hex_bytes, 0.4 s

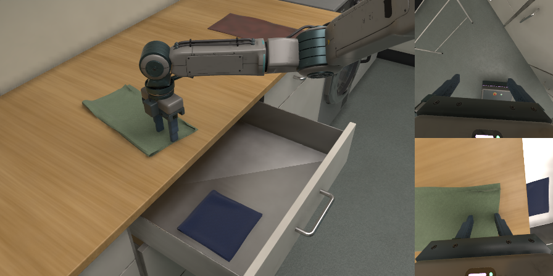R -134 639 781, 0 100 0, 69 0 -73, 48. L -225 634 -101, 0 100 0, -16 0 99, 110. Camera 1534, -3 65 76, 100 4 0

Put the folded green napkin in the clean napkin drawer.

8067FD824800800800A6A7FE7FB7FF800800800000
